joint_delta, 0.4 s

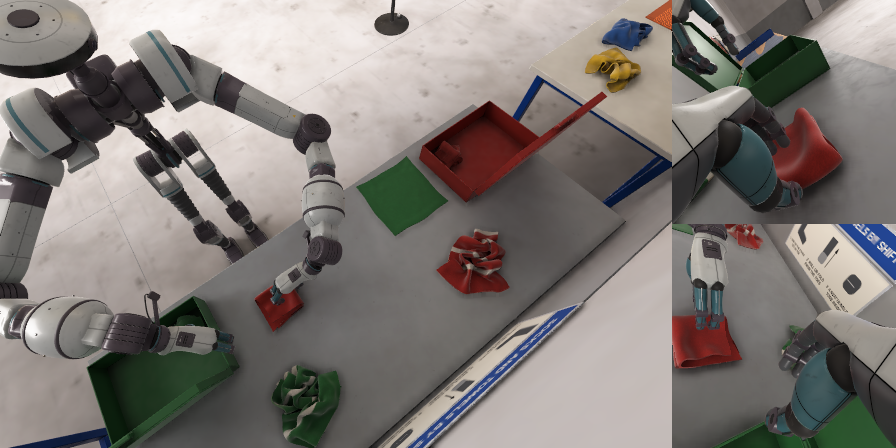R joints 90 48 -71 97 76 -59 3, 775 -146 1015, 0 0 -100, 71 70 0, 56, tips 21 20 154, 30 96 154, 6 96 154. L joints 73 39 -60 79 108 -64 -69, 737 102 871, 0 -25 -97, 1 97 -25, 50, tips 22 -23 153, 30 -93 155, 6 -93 155. Torso joints 500. Base. Camera 1099 145 1988, -38 20 -90, 59 80 -7

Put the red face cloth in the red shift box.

Rt500500500i500500501m500500501 L483496505478534508457501t500500500m500500500 B500500500
